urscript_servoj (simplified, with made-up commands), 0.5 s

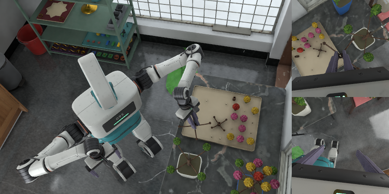R joints 147 50 -106 118 -45 98 -113, 300 -199 329, 0 0 -100, 0 -100 0, 128. L joints 124 67 -98 127 -84 93 -113, 410 285 246, 34 5 -94, 15 -99 0, 18. Torso joints 246. Base. Camera 865 -186 1671, -47 23 -85, 63 76 -14
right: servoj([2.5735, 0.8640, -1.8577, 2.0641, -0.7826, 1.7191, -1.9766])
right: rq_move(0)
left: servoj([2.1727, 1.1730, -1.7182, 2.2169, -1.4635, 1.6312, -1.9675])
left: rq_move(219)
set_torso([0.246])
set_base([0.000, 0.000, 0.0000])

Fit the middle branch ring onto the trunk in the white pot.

right: servoj([2.5721, 0.8657, -1.8585, 2.0661, -0.7841, 1.7172, -1.9767])
left: servoj([2.1849, 0.8383, -1.6222, 1.8674, -1.3388, 1.6269, -2.2118])
left: rq_move(254)
set_base([0.000, 0.000, -0.0001])
